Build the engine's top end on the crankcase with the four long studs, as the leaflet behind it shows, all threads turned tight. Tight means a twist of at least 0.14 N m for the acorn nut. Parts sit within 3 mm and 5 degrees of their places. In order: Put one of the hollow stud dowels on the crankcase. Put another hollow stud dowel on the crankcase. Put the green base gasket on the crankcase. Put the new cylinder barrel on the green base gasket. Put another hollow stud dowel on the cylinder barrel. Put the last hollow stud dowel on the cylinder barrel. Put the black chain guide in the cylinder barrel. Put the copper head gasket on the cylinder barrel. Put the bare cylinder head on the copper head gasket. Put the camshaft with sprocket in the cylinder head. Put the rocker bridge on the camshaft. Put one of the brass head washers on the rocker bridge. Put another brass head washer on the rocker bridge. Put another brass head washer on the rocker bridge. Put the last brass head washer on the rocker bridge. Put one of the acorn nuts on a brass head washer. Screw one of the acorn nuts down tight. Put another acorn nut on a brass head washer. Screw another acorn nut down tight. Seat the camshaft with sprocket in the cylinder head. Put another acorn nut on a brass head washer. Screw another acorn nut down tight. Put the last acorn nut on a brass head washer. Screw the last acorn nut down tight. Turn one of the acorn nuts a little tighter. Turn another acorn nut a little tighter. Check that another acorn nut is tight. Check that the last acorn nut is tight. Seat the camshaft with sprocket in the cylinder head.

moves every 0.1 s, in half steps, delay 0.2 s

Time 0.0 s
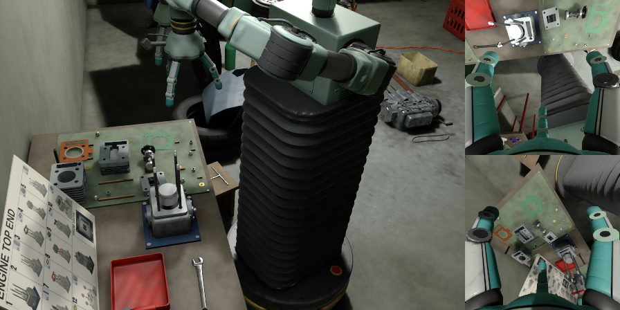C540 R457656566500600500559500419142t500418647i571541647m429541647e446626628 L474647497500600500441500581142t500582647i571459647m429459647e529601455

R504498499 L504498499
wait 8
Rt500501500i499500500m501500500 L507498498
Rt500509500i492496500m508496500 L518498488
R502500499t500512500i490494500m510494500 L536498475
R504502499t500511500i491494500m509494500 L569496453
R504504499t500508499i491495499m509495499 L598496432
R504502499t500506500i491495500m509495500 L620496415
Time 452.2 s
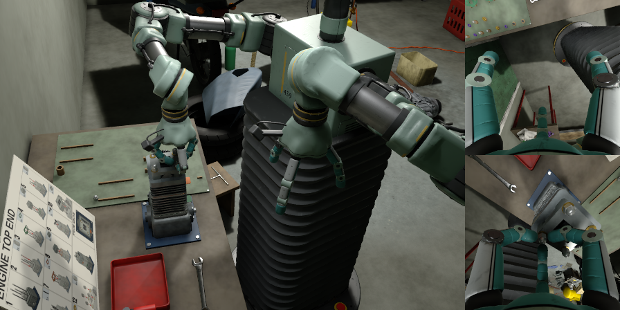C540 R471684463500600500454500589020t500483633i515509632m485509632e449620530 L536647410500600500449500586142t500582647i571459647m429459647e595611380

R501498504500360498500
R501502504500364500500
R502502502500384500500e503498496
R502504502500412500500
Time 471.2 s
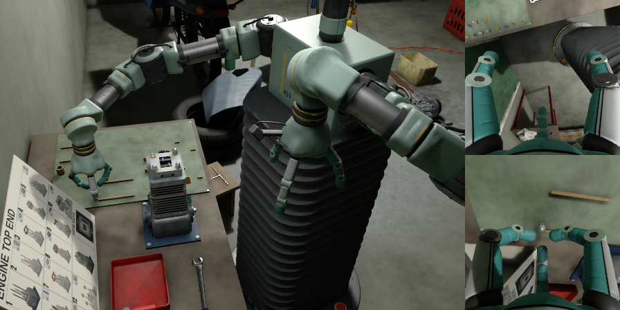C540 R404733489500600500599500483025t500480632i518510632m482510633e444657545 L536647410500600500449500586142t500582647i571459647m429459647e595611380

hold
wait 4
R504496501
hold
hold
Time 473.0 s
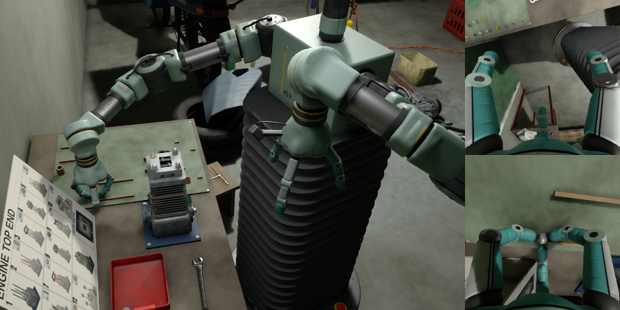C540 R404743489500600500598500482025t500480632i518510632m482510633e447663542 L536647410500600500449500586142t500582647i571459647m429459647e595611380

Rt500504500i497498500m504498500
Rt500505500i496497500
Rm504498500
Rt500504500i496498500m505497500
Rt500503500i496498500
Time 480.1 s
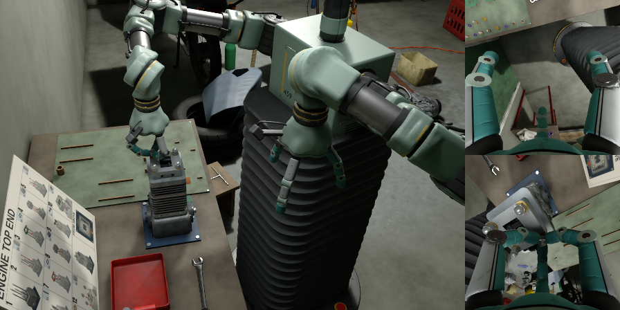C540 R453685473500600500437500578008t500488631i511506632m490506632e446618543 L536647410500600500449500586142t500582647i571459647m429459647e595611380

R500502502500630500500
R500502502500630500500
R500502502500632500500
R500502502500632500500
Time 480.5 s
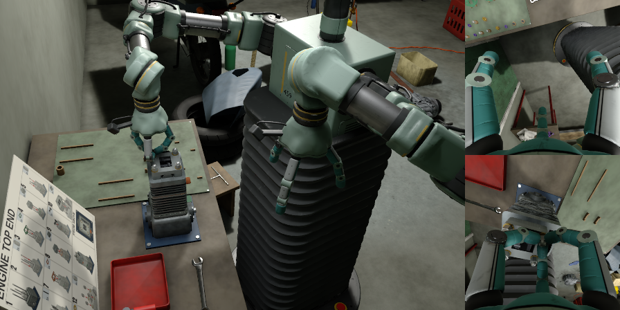C540 R453685473500600500509500600008t500488631i510506632m490506632e445623543 L536647410500600500449500586142t500582647i571459647m429459647e595611380

R500502502500630500500
R500502502500630500500
R500502502500630500500
R500502502500630500500
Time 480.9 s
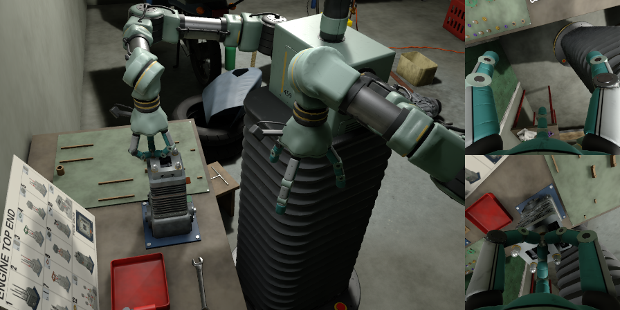C540 R453685473500600500579500561008t500488631i511506632m490506632e444627543 L536647410500600500449500586142t500582647i571459647m429459647e595611380

R500502502500630500500e498540491
R499502504500630500500t500505497i492495494m508495494
R499502504502630500500
R499502504502630500500
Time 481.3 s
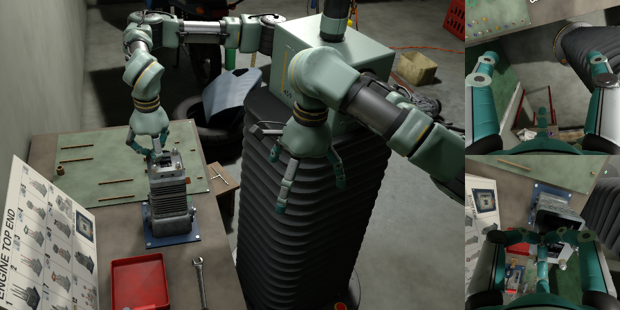C540 R453685473500600500599500485008t500488631i511506632m490506632e443632543 L536647410500600500449500586142t500582647i571459647m429459647e595611380

R499502504500630500500
R499502504500630500500
R499502504500630500500
R499502504500628500500
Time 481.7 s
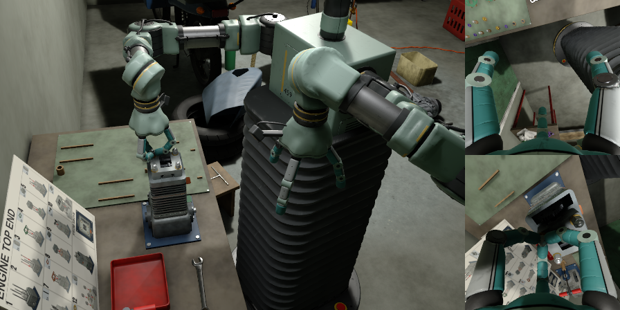C540 R453685473500600500558500418008t500488631i511506631m490506632e443638542 L536647410500600500448500586142t500582647i571459647m429459647e595610380

R499502504500612500500
R501502504500590500500
R502500502500556500500
hold
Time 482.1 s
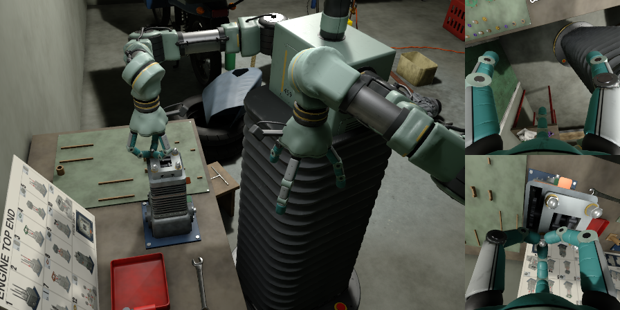C540 R453685473500600500484500401008t500488631i511506631m490506631e444643541 L536647410500600500448500586142t500582647i571459647m429459647e595610380

hold
hold
R501498504500498500500t500504498i493496496m506496497
R501494504500492500500t500501499i498499499m502499499
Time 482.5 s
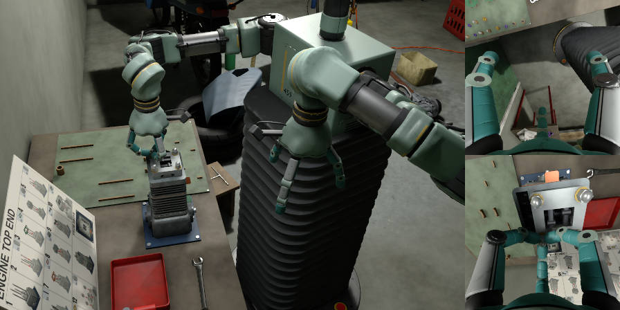C540 R453685473500600500460500408008t500488631i511506631m490506631e444645541 L536647410500600500449500586142t500582647i571459647m429459647e595610380

R501492504500480500500t500499500i501500500m499500500
R502492502500462500500t500498500i502501500m498501500
R502490502500426500500t500497500i503501500m497502500
R502490502500390500500i502501499m498502499
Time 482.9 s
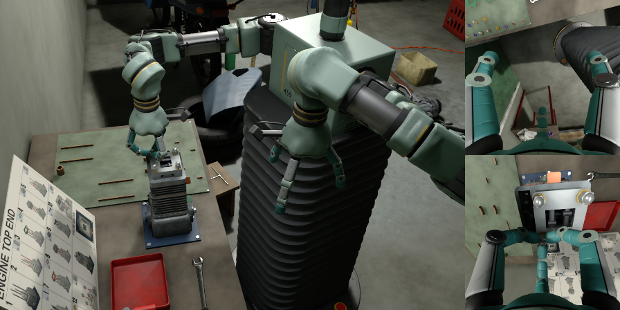C540 R453685473500600500467500405011t500486631i512507632m489506632e444644541 L536647410500600500449500586142t500582647i571459647m429459647e595610380

R502490502500368500500
R502494502500362500500i501501500m498501500
R501496504500360500500t500499501
R499498504500360500500i501501501m498501501
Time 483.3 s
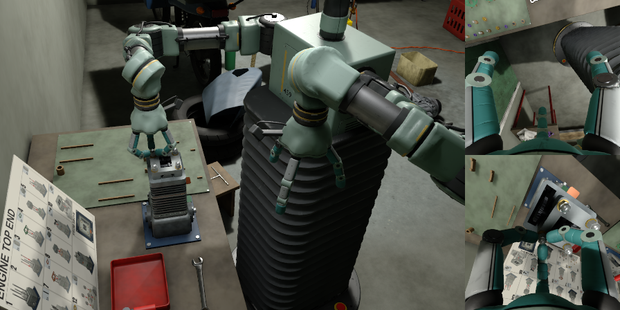C540 R453683473500600500534500406016t500484631i514508631m487508631e443638542 L536647410500600500449500586142t500582647i571459647m429459647e595610380

R499498504500360500500t500499501
R502498502500360500500t500499501
R502498502500360498500
R502496502500360498500e503480496
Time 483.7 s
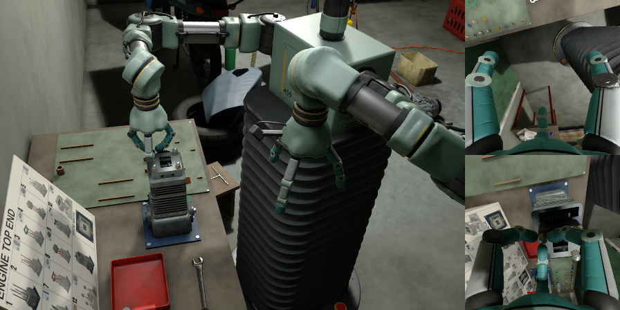C540 R453684473500600500594500466019t500483632i515508632m485509632e443632543 L536647410500600500448500586142t500582647i571459647m429459647e595610380

R502496502498360500500
R502498502498360500500
R501498504498360500500
R501498504500360500500
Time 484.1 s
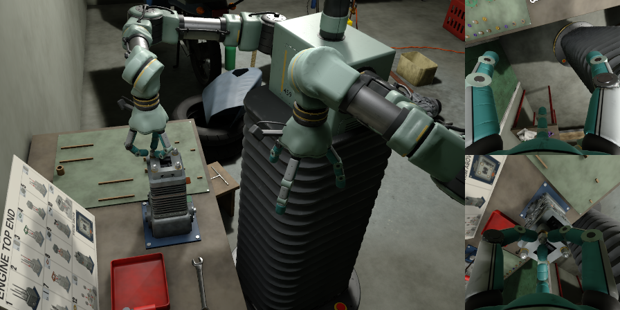C540 R453683473500600500586500551019t500483633i515509632m485509632e444627543 L536647410500600500449500586142t500582647i571459647m429459647e595610380

R501498504500360500500
R502498502500360500500
R502496502500360500500
R502496502498360500500
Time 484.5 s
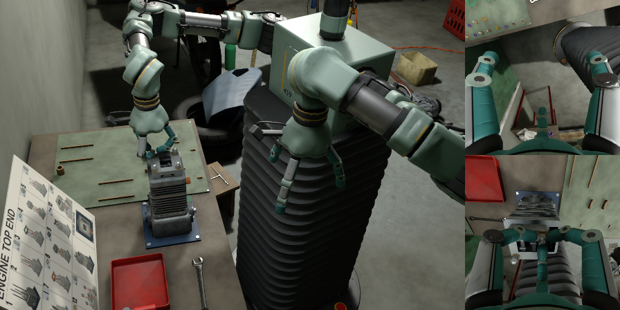C540 R453684473500600500515500599019t500482633i515509632m485509632e445622543 L536647410500600500449500586142t500582647i571459647m429459647e595610380

R501498504498360500500
R501498504500360500500
R499500504500360500500
R500500502500364500500
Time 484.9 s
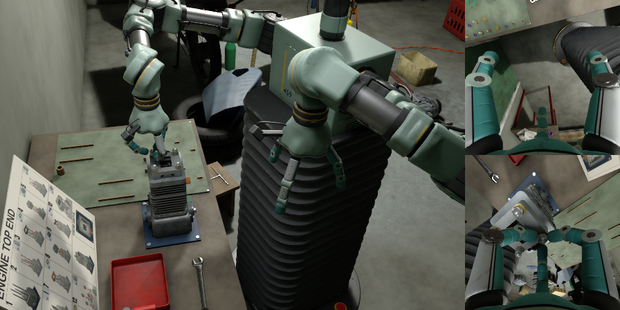C540 R453684473500600500433500574019t500482633i515509632m485509632e445617543 L536647410500600500448500586142t500582647i571459647m429459647e595610380

R501504504500384500500
R501504504500412500500
R501502504500450500500
R502500502
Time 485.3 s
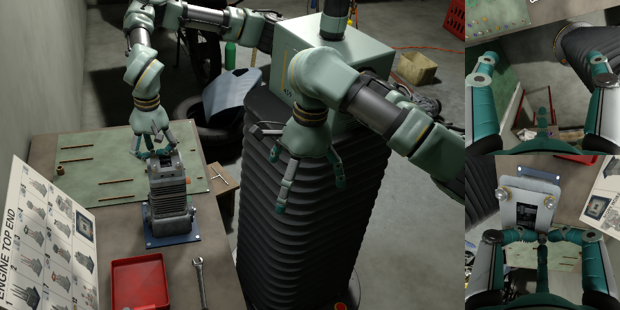C540 R453684473500600500400500504019t500482633i515509632m485509632e446614543 L536647410500600500449500586142t500582647i571459647m429459647e595610380

hold
hold
hold
R499498504500506500500t500504500i497498501m503498501
R499498504500514500500t500505500i496498501m504498501
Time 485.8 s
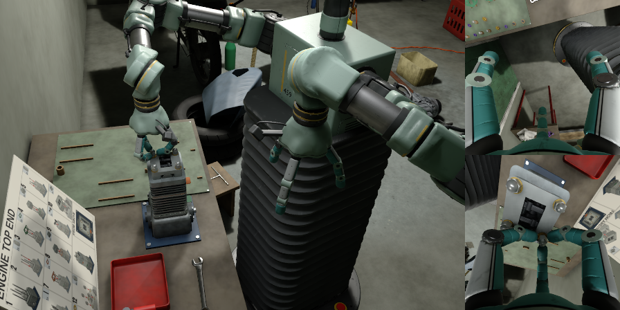C540 R453685473500600500401500489019t500482633i515509632m485509632e446614543 L536647410500600500449500586142t500582647i571459647m429459647e595610380

R499498504500532500500t500505500i496498500m504498500
R501498504500554500500t500502500i495497500m505497500
R501498504498586500500t500499499i499500499m505497499
R500498502498614500500t500501499i499500499m501500499
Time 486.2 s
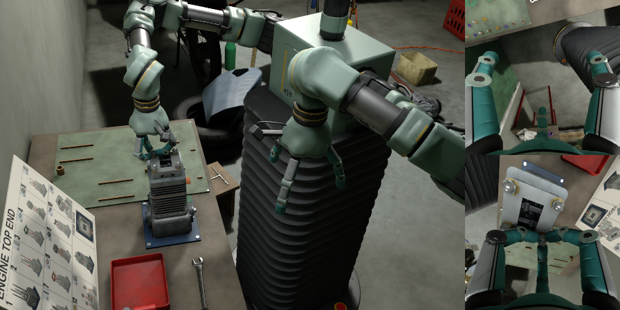C540 R453685473500600500400500498012t500486633i512507633m488507633e446614543 L536647410500600500449500586142t500582647i571459647m429459647e595610380

R500500502500630500500t500504497i495498496m504498496e494526499
R502500502500636500500t500507496i491495494m507496494
R502498502500636500500t500509495i489494492m510494492
R502498502500636500500t500508496i491494493
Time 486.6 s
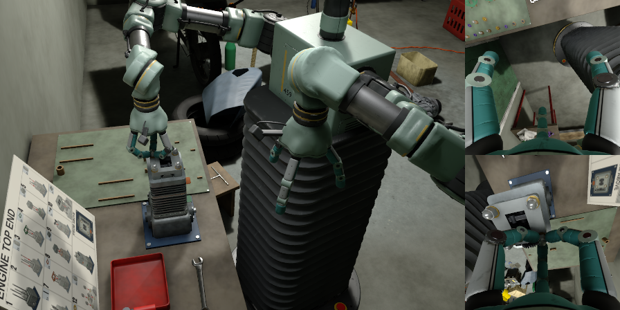C540 R453685473500600500418500558011t500486633i512507633m489506633e446617543 L536647410500600500449500586142t500582647i571459647m429459647e595610380

R499496504500636500500t500507496
R499496504500638500500
R499498504500638502500
R500498502500638500500
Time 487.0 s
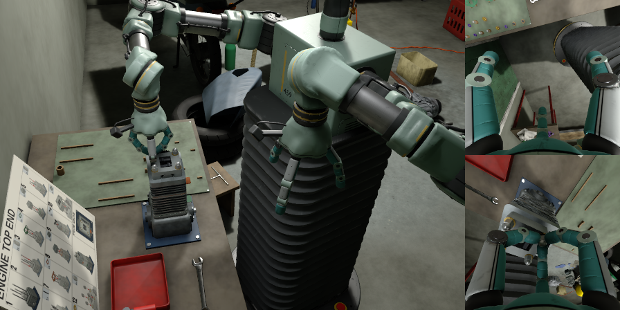C540 R453685473500600500490500599008t500488632i510506632m489506632e445621543 L536647410500600500448500586142t500582647i571459647m429459647e595610380

R500498502500636500500e496530497
R500498502500636500500
R500498502500636500500
R500496502500636500500
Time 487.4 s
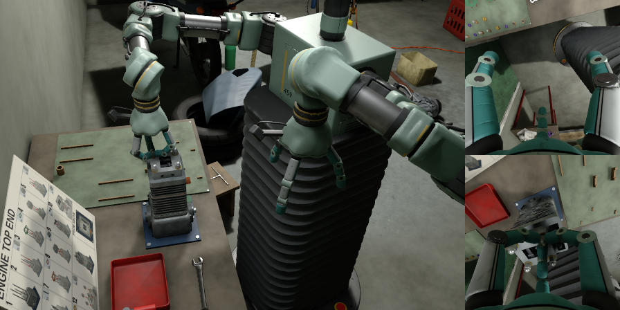C540 R453685473500600500569500572008t500488632i510506632m489506632e444625544 L536647410500600500449500586142t500582647i571459647m429459647e595610380

R500496502500636500500
R499496504500636500500
R499498504500638500500e499534494
R499498504500638500500
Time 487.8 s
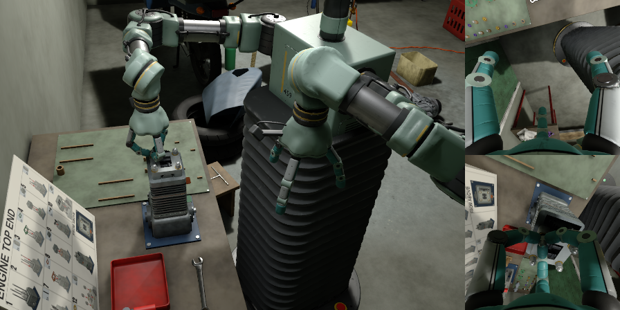C540 R453685473500600500600500495008t500488632i510507632m490506632e443630543 L536647410500600500449500586142t500582647i571459647m429459647e595610380

R499498504500638500500
R499496504500636500500e500536490
R499496504500636500500
R499496504500632500500
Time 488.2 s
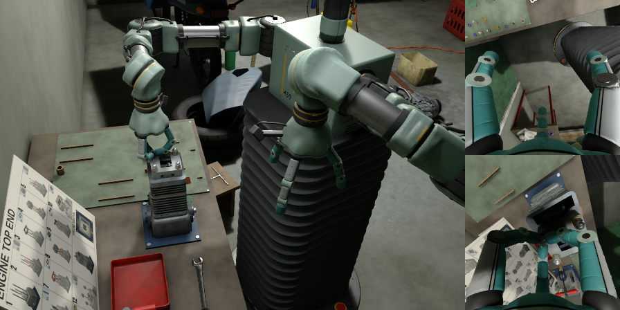C540 R453685473500600500561500421008t500488632i510507632m490506632e443636543 L536647410500600500448500586142t500582647i571459647m429459647e595611380

R499496504500616500500
R499496504500592500500
R501496504500556500500
R501496504500526500500
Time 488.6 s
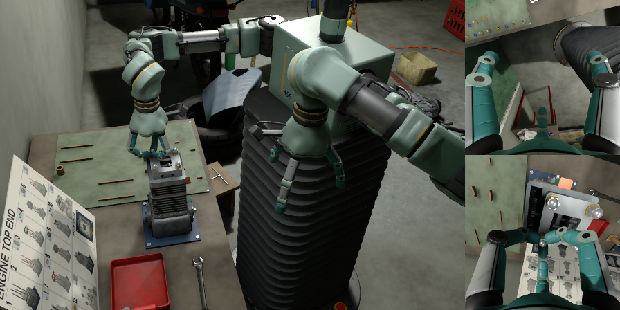C540 R453685473500600500484500401008t500488632i511506632m490506632e443642541 L536647410500600500449500586142t500582647i571459647m429459647e594611380

hold
hold
hold
R502496502500496500500t500503498i495496497m505497497
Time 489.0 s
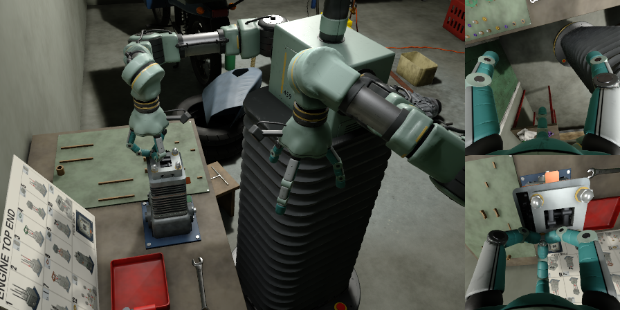C540 R453685473500600500459500409008t500488632i511506632m490506632e444644541 L536647410500600500449500586142t500582647i571459647m429459647e594611380

R501494504500490500500t500499500i499500500m501500500
R501494504500478500500t500498500i501501500m499501500
R501492504500460500500t500497500i502501500m498501500
R502492502498424500500t500497500i503501499m497502499
R502490502498390500500t500497500i503501499m497502499
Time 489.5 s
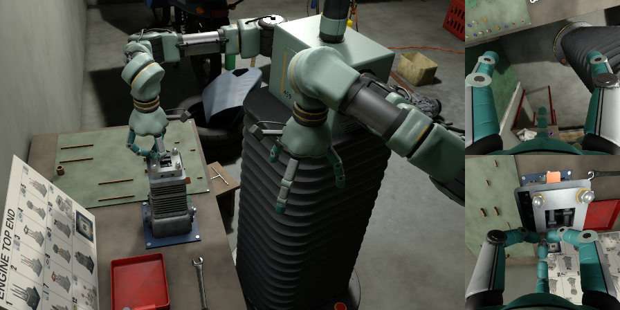C540 R453685473500600500464501407011t500487632i512507633m489507633e444643541 L536647410500600500449500586142t500582647i571459647m429459647e595611380

R502492502498368500500
R502494502500362500500m498501500
R500498502500360500500t500499500
R500498502500360500500
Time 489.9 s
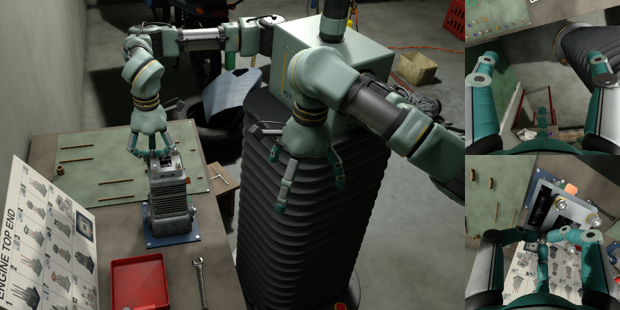C540 R453684473500600500523500403018t500483632i515509632m487509632e443638542 L536647410500600500449500586142t500582647i571459647m429459647e595611380

R501498504500360500500
R501496504498360500500m499500500
R502496502498360500500
R502498502500360500500
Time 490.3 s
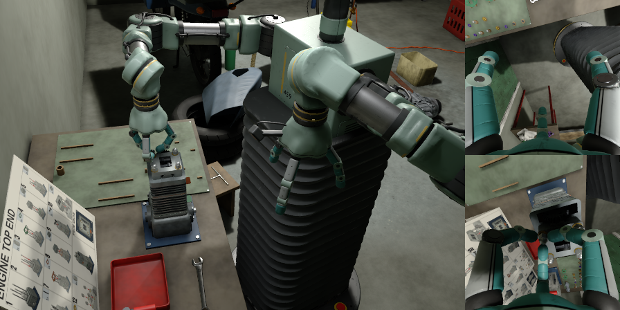C540 R453684473500600500590500456019t500483632i515509632m485509632e444631543 L536647410500600500448500586142t500582647i571459647m429459647e595611380

R502498502500360500500
R502498502500360500500
R501498504500360500500e503486496
R501496504498360500500
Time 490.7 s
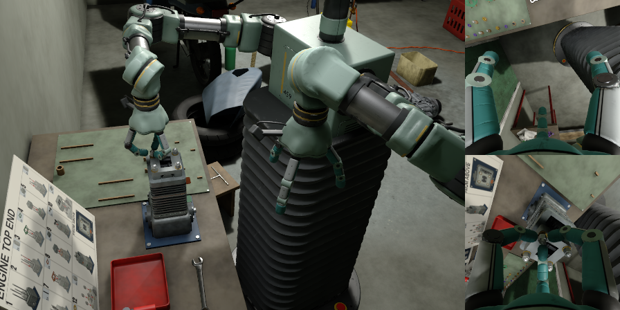C540 R453684473500600500591500542020t500482632i515509632m485509632e444626543 L536647410500600500448500586142t500582647i571459647m429459647e595611380

R501498504498360500500
R501498504500360500500
R502498502500360500500
R502496502500360500500
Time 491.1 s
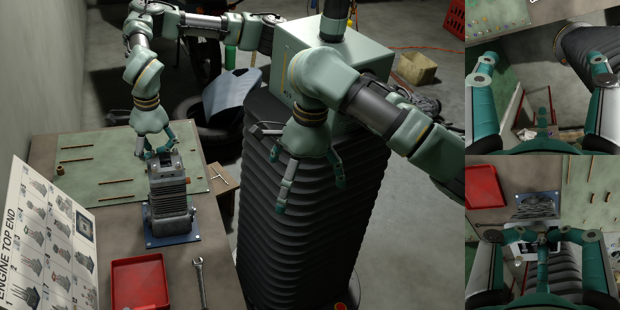C540 R453684473500600500526500597020t500482632i515509632m485509632e445622544 L536647410500600500449500586142t500582647i571459647m429459647e595611380

R500496502500360500500
R501498504500360500500
R501500504500360500500
R501502504498364500500
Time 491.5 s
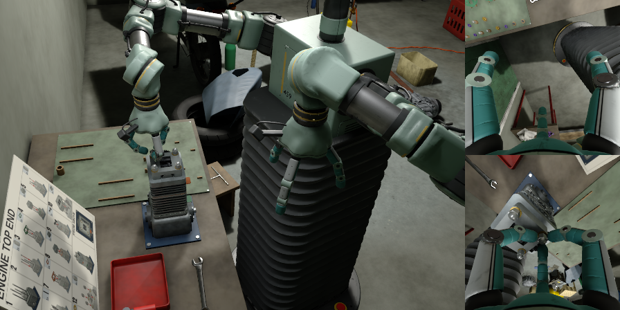C540 R453684473500600500442500581020t500482632i515509632m485509632e446618543 L536647410500600500449500586142t500582647i571459647m429459647e595611380

R501504504500384498500
R500504502500412500500
R500502502500450500500
hold
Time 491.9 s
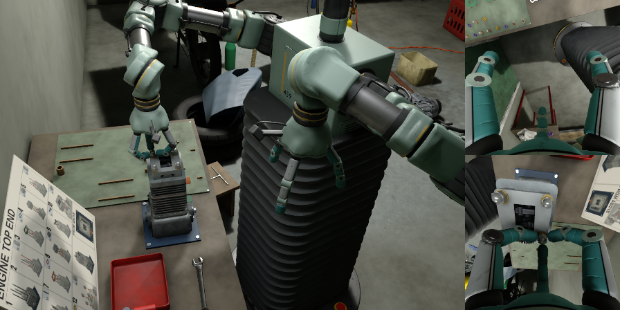C540 R453684474500600500401500511020t500482632i515509632m485509632e446615543 L536647410500600500448500586142t500582647i571459647m429459647e595611380

hold
R501498504500500500500
hold
Rt500504500i497498500m503498500
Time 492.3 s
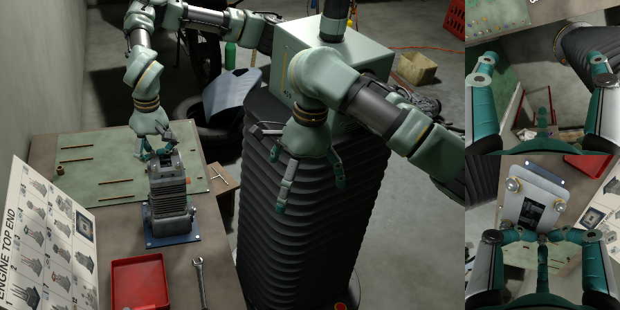C540 R453685473500600500401500489020t500482632i515509632m485509632e447615543 L536647410500600500449500586142t500582647i571459647m429459647e595611380

R502498502500506500500t500505500i496498500
R502498502500514500500m503498500
R502498502500532500500t500504500i496498500m504498500
R502498502500554500500t500499500i500500501m504498500
R500498502500586500500m504498501
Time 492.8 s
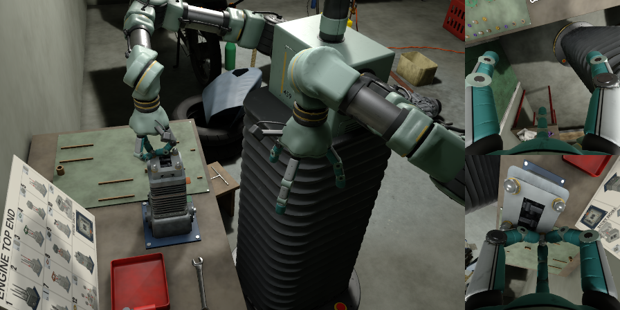C540 R453685473500600500400500494013t500486633i512507632m487508632e447615543 L536647410500600500449500586142t500582647i571459647m429459647e595611380

R500498502500614500500t500502499i497498498m501499499
R502500502500630500500t500506497i493496495m504497496
R502500502500636502500t500509495i490495493m507495493
R502498502500636502500i490495493m508494493e494528501
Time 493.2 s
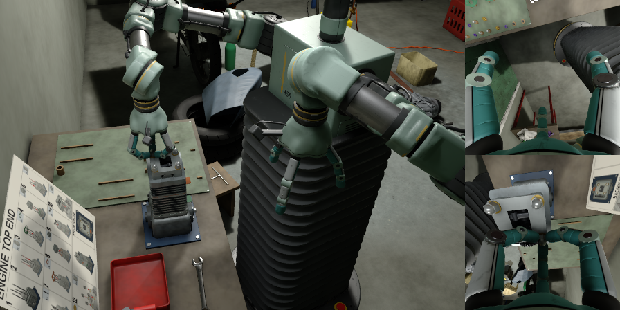C540 R453685473500600501413500549011t500486633i512507633m489507633e446616543 L536647410500600500449500586142t500582647i571459647m429459647e595611380

R501496504500638500500
R501496504500638500500i492494494
R501496504500636500500
R502498502500636502500i493494494m509496493
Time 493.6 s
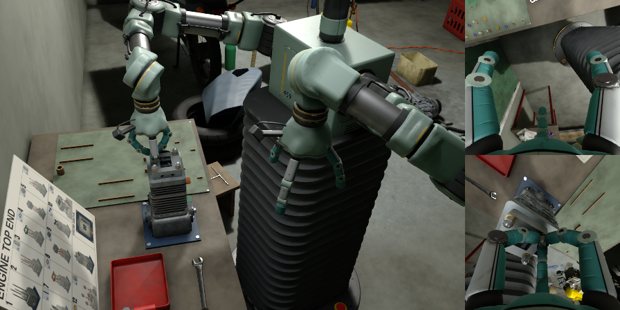C540 R453685473500600500480500598009t500488632i510507632m489506632e445621543 L536647410500600500448500586142t500582647i571459647m429459647e595611380

R502498502500636502500
R502498502500636500500
R502498502500636500500
R502498502500638500500
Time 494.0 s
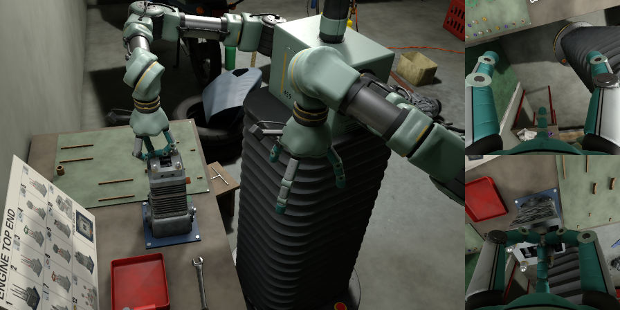C540 R453685473500600500561500579009t500488632i510507632m489506632e444624543 L536647410500600500449500586142t500582647i571459647m429459647e595611380

R502498502500638500500
R500498502500636500500
R499498504500636500500
R499496504500636500500e498538491
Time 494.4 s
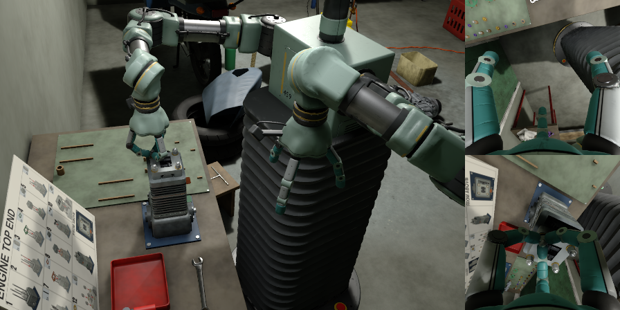C540 R453685473500600500600500505009t500488632i510507632m489506632e444629543 L536647410500600500449500586142t500582647i571459647m429459647e595611380

R501496504500638500500
R500498502500638500500
R501498504500636500500
R501498504500636500500
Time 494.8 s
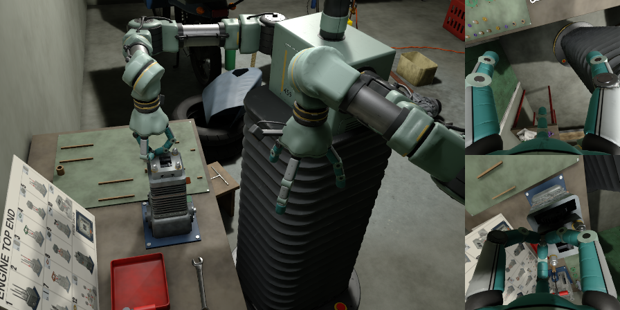C540 R453685473500600500569500428009t500488632i511507632m489506632e443635543 L536646410500600500448500586142t500582647i571459647m429459647e595610380

R501498504500632500500i493493494
R501498504500616500500
R501498504500592500500
R501496504500556500500
